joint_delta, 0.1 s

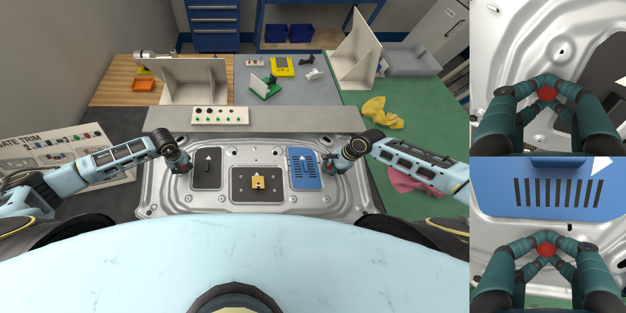R joints 23 77 -56 100 70 -61 23, 371 -416 -8, 0 0 -100, 100 3 0, 0, tips 19 -8 128, 19 4 129, -19 7 130, -19 -4 130. L joints 32 55 -67 110 -129 77 -16, 371 222 -9, 0 1 -100, 36 -93 -1, 0, tips 20 3 129, 19 -8 129, -19 -6 130, -19 5 130. Torso joints 916. Base. Head 0 64. Camera 118 -5 634, 43 0 -90, 0 -100 0

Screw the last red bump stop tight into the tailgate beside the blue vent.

R480499521506501492855500t500506497i500486492m500482491r500515491 L543515449502515478163500t499491496i500513493m500515492r500484491
